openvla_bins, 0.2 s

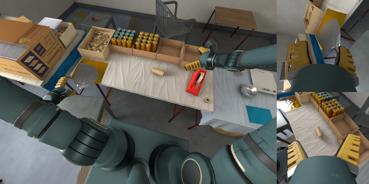R 285 -178 612, -54 -29 79, 64 -76 15, 87. L -424 -40 708, 15 -58 80, 22 81 54, 67. Camera 743, 0 -47 -89

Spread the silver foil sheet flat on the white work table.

128 128 128 128 128 128 254 125 135 152 138 107 144 182
